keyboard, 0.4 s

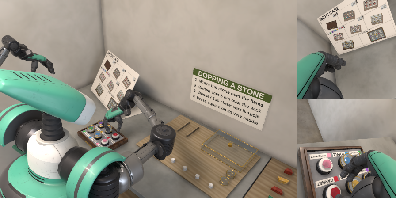R -165 851 1057, 0 100 1, -100 0 3, 31, tips 15 24 124, 24 70 126, 6 70 125, -10 40 66, -21 39 60. L -511 607 1165, 0 100 0, -59 0 -81, 96, tips 15 12 123, 21 -106 124, 4 -106 125, -13 -107 122, -28 -104 102. Base. Camera 932, 1 53 85, 100 -1 0

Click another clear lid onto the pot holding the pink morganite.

R> d6 r3 w1 z3
